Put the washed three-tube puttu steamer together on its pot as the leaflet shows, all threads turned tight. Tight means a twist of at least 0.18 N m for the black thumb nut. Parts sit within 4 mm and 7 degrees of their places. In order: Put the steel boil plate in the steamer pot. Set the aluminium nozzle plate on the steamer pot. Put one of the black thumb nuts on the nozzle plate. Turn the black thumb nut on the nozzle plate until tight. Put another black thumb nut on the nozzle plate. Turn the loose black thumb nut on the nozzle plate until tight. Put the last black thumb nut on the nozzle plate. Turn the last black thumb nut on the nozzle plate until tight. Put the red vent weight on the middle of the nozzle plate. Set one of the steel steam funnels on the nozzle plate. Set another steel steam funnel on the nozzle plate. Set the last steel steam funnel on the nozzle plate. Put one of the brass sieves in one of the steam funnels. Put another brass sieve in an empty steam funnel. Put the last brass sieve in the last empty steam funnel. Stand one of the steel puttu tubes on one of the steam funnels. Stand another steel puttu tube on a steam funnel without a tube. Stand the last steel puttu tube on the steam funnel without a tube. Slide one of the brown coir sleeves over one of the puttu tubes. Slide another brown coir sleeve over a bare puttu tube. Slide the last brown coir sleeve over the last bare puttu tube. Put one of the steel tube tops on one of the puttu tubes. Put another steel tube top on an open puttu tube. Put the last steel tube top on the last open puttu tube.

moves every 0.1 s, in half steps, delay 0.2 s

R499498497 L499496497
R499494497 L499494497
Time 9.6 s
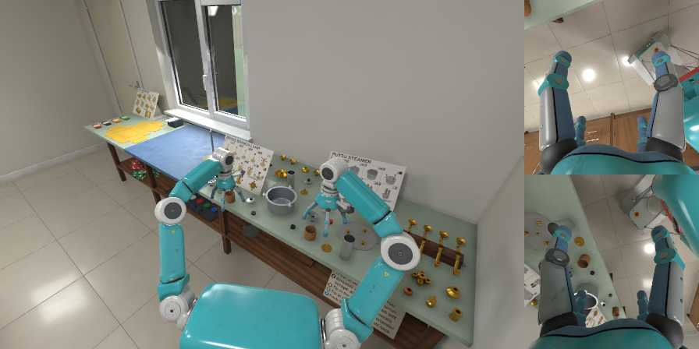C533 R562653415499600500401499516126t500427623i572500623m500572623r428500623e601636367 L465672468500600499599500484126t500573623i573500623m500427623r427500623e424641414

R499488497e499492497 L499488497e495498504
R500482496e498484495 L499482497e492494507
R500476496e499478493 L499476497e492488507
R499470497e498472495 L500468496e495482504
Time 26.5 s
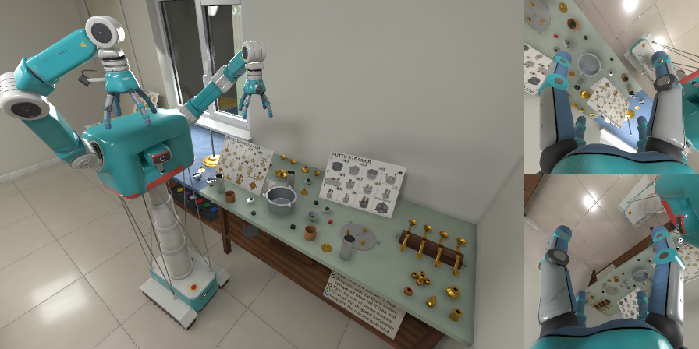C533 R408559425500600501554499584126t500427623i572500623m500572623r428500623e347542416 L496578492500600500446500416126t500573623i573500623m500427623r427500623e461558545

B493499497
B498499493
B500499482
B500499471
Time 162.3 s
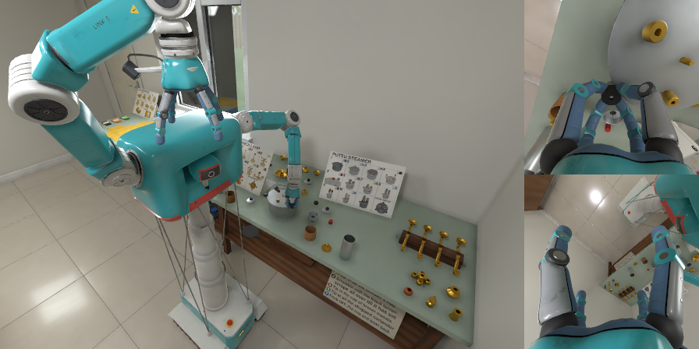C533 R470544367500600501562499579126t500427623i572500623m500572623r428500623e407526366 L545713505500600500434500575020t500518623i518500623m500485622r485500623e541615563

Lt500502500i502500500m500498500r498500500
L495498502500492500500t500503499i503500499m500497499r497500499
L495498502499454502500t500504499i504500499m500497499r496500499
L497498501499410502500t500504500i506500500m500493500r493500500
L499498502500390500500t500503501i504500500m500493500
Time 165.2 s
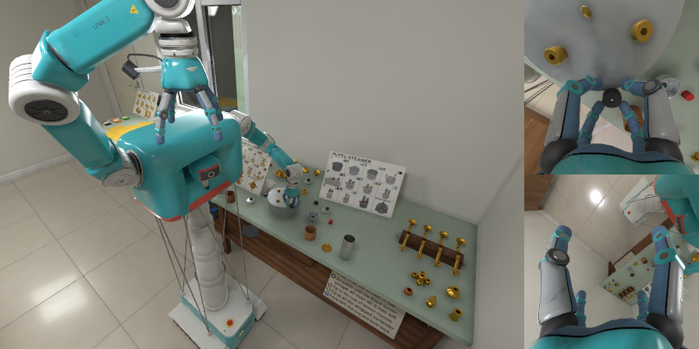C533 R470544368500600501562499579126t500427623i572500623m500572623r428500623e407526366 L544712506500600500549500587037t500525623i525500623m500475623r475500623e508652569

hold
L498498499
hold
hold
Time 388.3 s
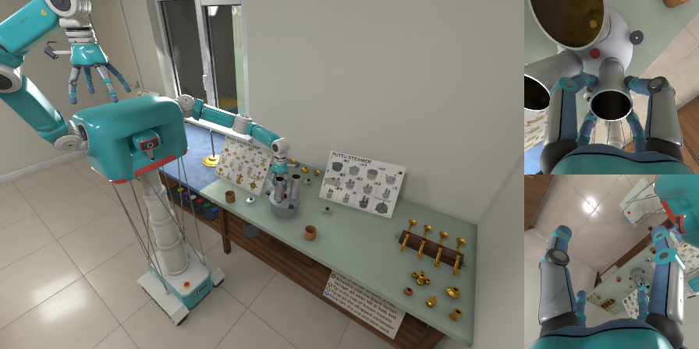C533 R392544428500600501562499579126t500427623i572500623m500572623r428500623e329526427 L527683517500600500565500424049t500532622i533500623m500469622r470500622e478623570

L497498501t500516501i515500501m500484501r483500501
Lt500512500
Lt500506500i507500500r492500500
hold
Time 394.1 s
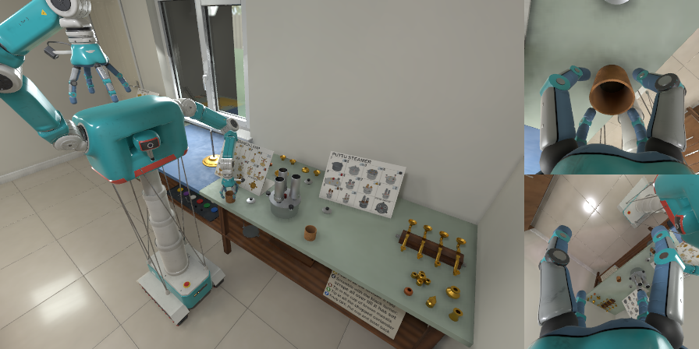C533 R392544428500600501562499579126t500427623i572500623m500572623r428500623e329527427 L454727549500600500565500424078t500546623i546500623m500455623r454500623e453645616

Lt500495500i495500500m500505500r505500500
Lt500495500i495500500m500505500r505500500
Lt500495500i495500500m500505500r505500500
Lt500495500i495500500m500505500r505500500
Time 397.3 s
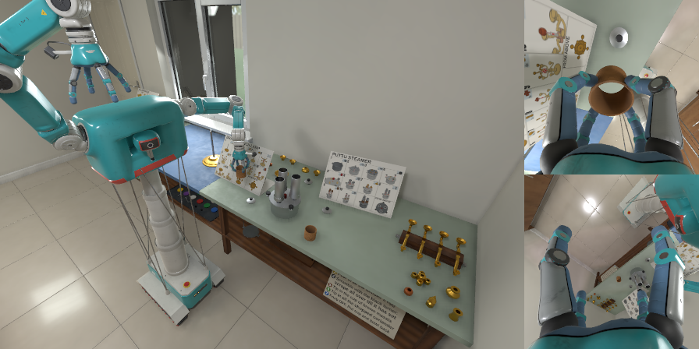C533 R392544428500600501562499579126t500427623i572500623m500572623r428500623e329527427 L476683556500600500546500411053t500533622i533500622m500467622r467500622e462611625

L604432488501522498500
L603434473500520500500
L600438465500516500500
L595444458503512499500
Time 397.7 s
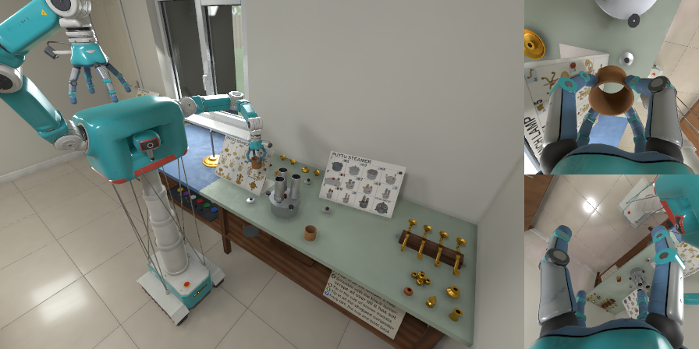C533 R392543428500600501562499579126t500427623i572500623m500572623r428500623e329527427 L499669556500600499529499404053t500533622i533500622m500467622r467500622e466606621

L583458460503508499500
L568476466
L546496477
L524510490
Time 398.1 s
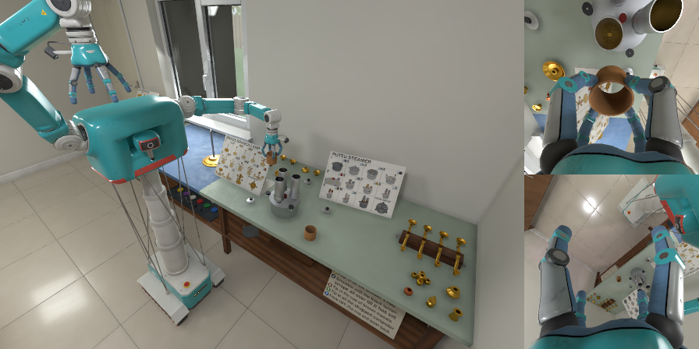C533 R392544428500600501562499579126t500427623i572500623m500572623r428500623e329527427 L520657548499600500519500402053t500533622i533500622m500467622r467500622e475608605

L510512499
L503504499499500497500
hold
hold
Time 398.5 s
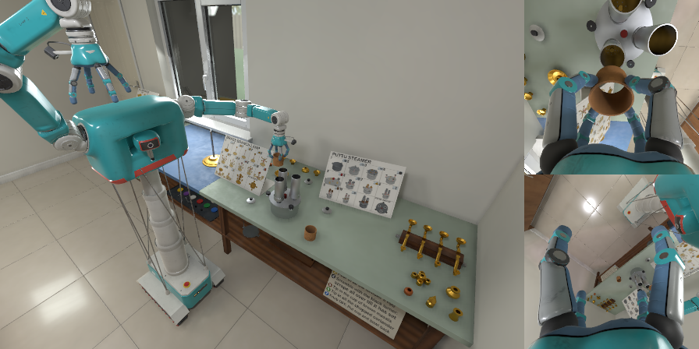C533 R392544428500600501562499579126t500427623i572500623m500572623r428500623e329527427 L527659544500600500519500402053t500533622i533500622m500467622r467500622e477610597

L499498502
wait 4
L496496503
hold
hold
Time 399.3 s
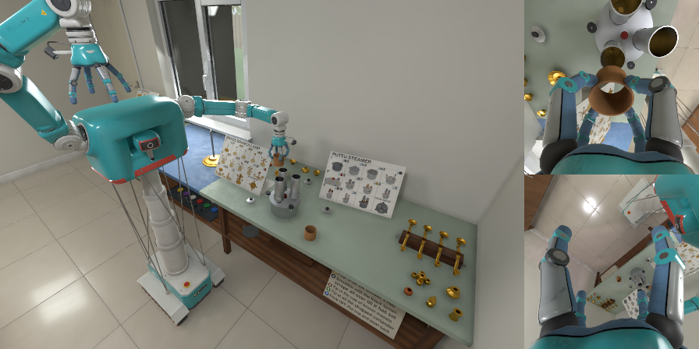C533 R392544428500600501562499579126t500427623i572500623m500572623r428500623e329527427 L527659544501600500519500402053t500533622i533500622m500467622r467500622e477610597

hold
L514502487
L528506477
L528508477
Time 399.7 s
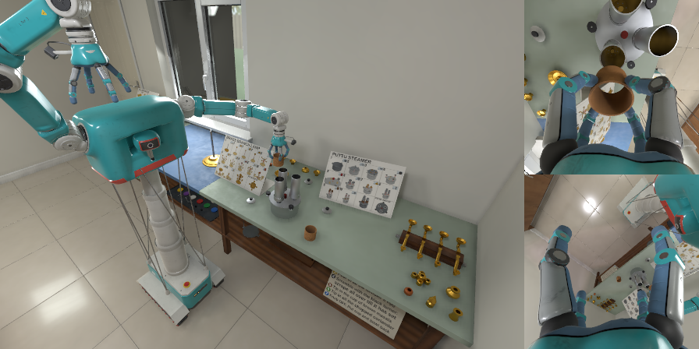C533 R392544428500600501562499579126t500427623i572500623m500572623r428500623e329527427 L527659544501600500519500402053t500533622i533500622m500467622r467500622e477610598

L519510485
L508514493500500500500
L504514497
L500514500
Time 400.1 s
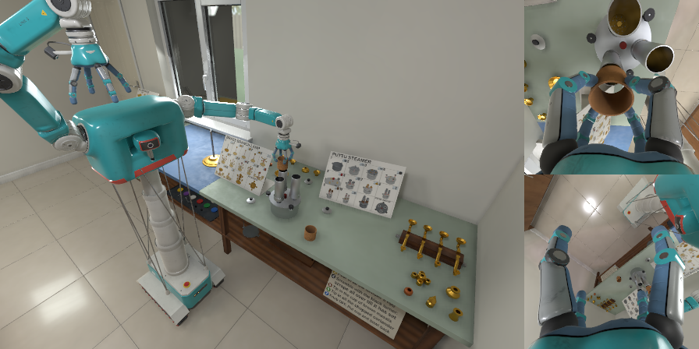C533 R392544428500600501562499579126t500427623i572500623m500572623r428500623e329527427 L533662539500600500519500402053t500533622i533500622m500467622r467500622e479611590

L500512500
L499514502
L499514502
L497510501
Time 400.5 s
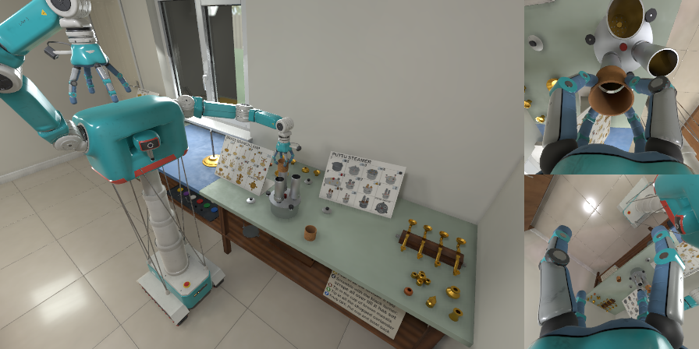C533 R392544428500600501562499579126t500427623i572500623m500572623r428500623e329527427 L533665539500600500519500402053t500533622i533500622m500467622r467500622e479612588

hold
hold
hold
L499518502
L499538502
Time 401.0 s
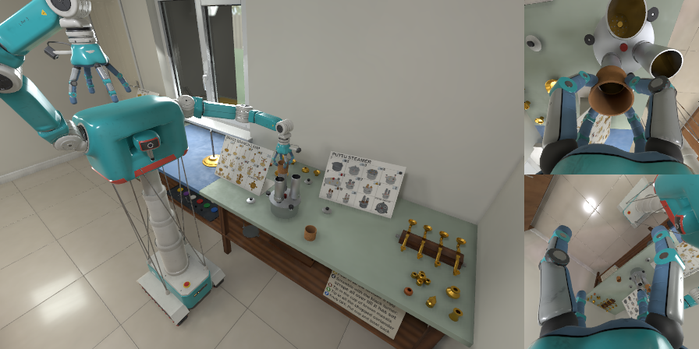C533 R392544428500600501562499579126t500427623i572500623m500572623r428500623e329527427 L533667539500600500519500402053t500533622i533500622m500467622r467500622e479614588

L497546501
L499544502
L497546501
L497546501
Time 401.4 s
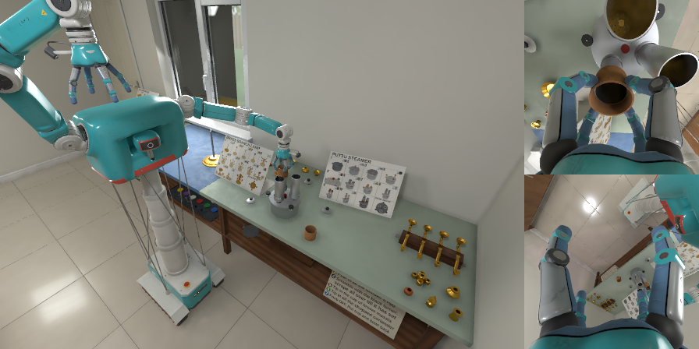C533 R392544428500600501562499579126t500427623i572500623m500572623r428500623e329527427 L533676539500600500519500402053t500533622i533500622m500467622r467500622e478617587

L497544501
L499542502
L499538502
L497532501
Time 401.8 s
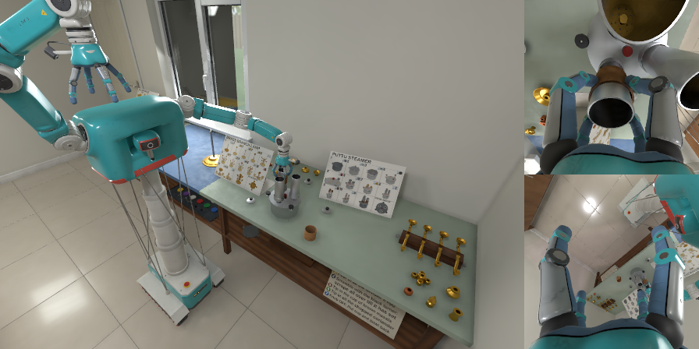C533 R392544428500600501562499579126t500427623i572500623m500572623r428500623e329527427 L533686539500600500519500402053t500533622i533500622m500467622r467500622e477621585

L496522503
L497514501
hold
hold
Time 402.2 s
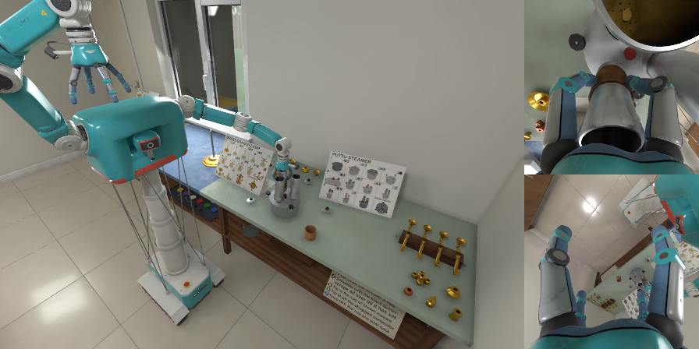C533 R392544428500600501562499579126t500427623i572500623m500572623r428500623e329527427 L533693539500600499519499402053t500533622i533500622m500467622r467500622e477625583

hold
Lt500479492i470500487m500530488r530500487
Lt500493498i489500497m500511497r511500497
Lt500501500i501500500m500499500r499500500
Lt500502500i502500500m500498500r498500500
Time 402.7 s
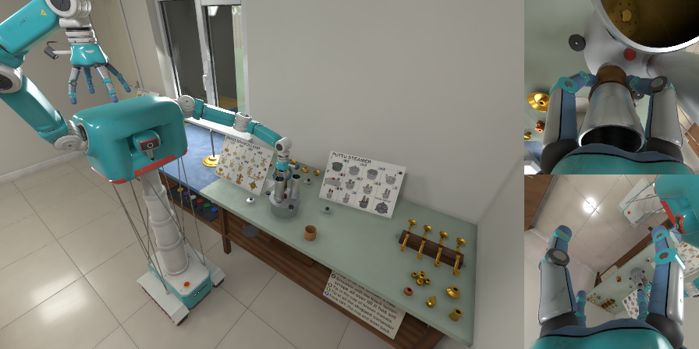C533 R391544428500600501562499579126t500427623i572500623m500572623r428500623e329527427 L533693539501600499519499402054t500533622i534500623m500466623r467500622e477625583

Lt500503500i502500500m500497500r497500500
Lt500504500i503500500m500497500r496500500
Lt500513500i512500500m500489500r488500500
Li514500500m500489500r488500500
L499496502i510500500
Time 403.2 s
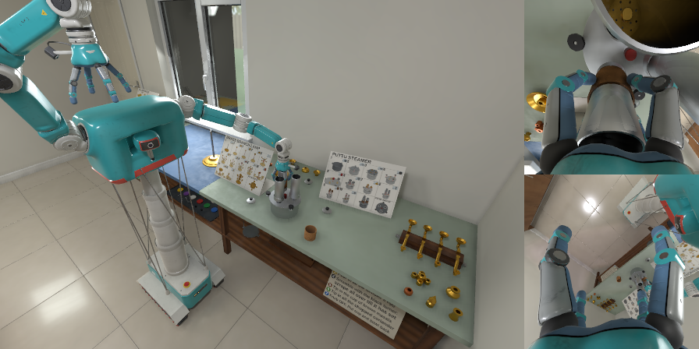C533 R392544428500600501562499579126t500427623i572500623m500572623r428500623e329527427 L533694539500600500519500402061t500537622i537500623m500463623r464500623e476625583

Lt500503500i504500500m500495500r495500500
hold
hold
hold
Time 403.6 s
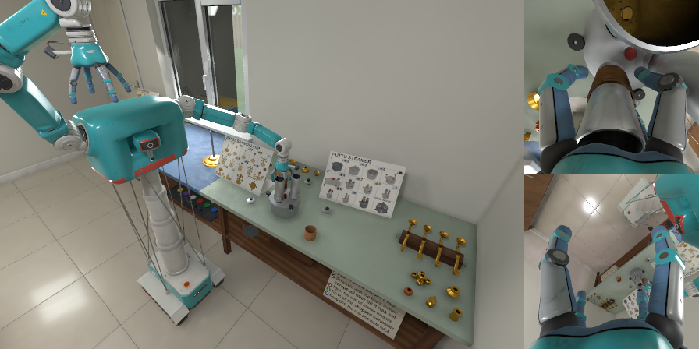C533 R392544428500600501562499579126t500427623i572500623m500572623r428500623e329527427 L533694539500600500519500402083t500548622i549500623m500452623r452500623e477625583

hold
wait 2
L499494502
L499482502
L498466499
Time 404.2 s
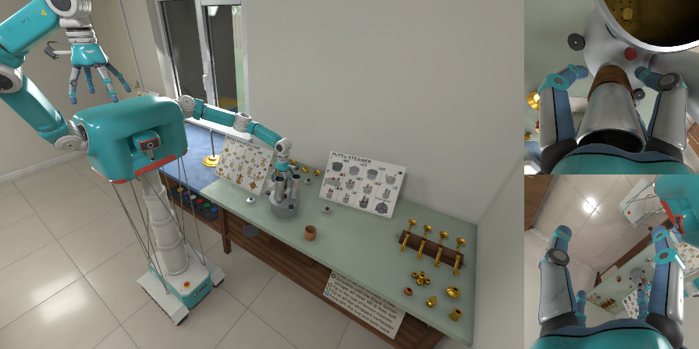C533 R392544428500600501562499579126t500427623i572500623m500572623r428500623e329527427 L533694539500600500519500402084t500549623i549500623m500452623r451500623e476625583

L498442499
L500422500
L498410504
L496408507
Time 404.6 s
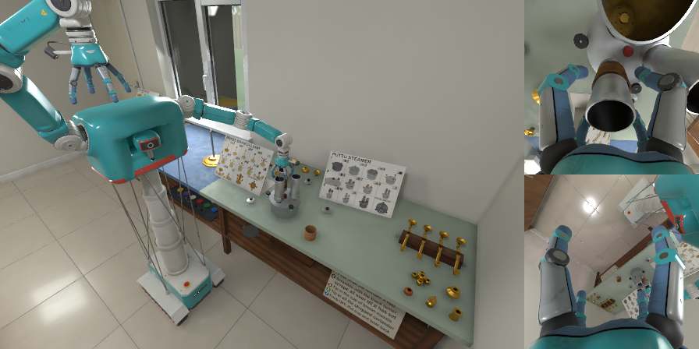C533 R392544428500600501562499579126t500427623i572500623m500572623r428500623e329527427 L533684539500600500519500402084t500549623i549500623m500452623r451500623e477622585

L493414517500498500500
L487428532500496500500
L482440550500492500500
L477452565499490502500
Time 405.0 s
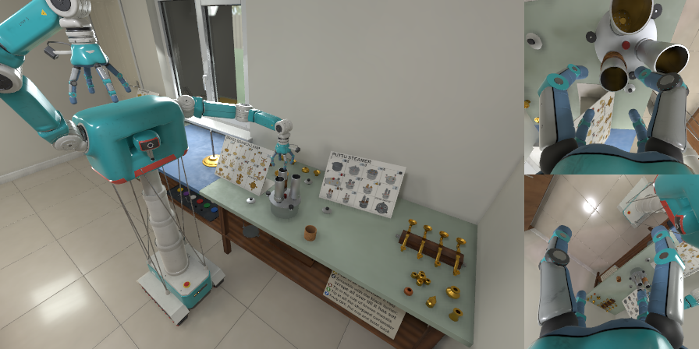C533 R392544428500600501562499579126t500427623i572500623m500572623r428500623e329527427 L532666542501600500520500402084t500549623i549500623m500452623r451500623e479613590

L472462578499488502500
L468470585500486500500e468476580
L466480593500482500500
L464490601499478502500
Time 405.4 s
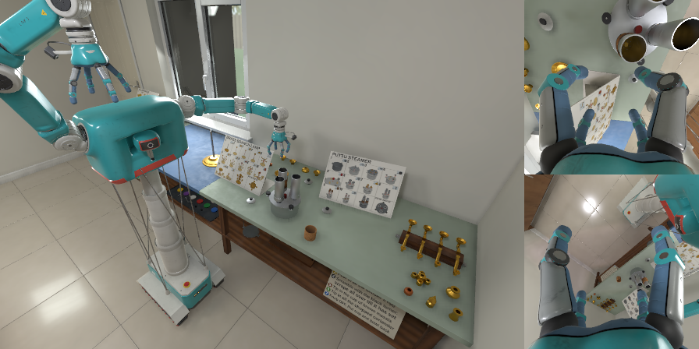C533 R392544428500600501562499579126t500427623i572500623m500572623r428500623e329527427 L527657557501600500528500404084t500549623i549500623m500452623r451500623e475606605

L460496608499474502500
L458502612500470500500
L457506613500468500500
L457510613500466500500
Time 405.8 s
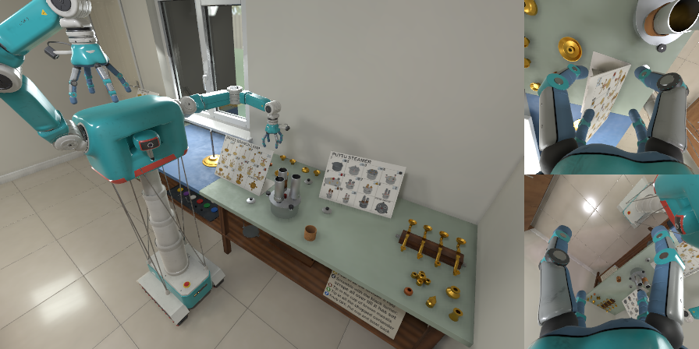C533 R392544428500600501562499579126t500427623i572500623m500572623r428500623e329526427 L518655579500600500545499411084t500549623i549500623m500452623r451500623e464597624

L460512612502466501500
L460514612502466501500
L459516614500464500500
L459518614500464500500
